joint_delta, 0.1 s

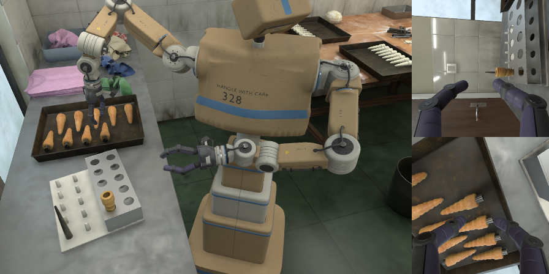R joints 34 127 -49 123 -66 16 98, 149 -588 139, 0 -8 -100, 100 6 0, 43, tips 0 -30 146, 0 30 147. L joints 74 6 -99 96 11 -19 77, 398 -207 215, 32 -94 -8, -11 5 -99, 37, tips 0 27 146, 0 -27 146. Torso joints 494. Base. Camera 1025 70 863, -75 -19 -63, -24 97 0

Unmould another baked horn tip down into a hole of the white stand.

R536532412477502537552499t500500500i500500500 L526499491498487517465500t500500500i500500500 B500500500
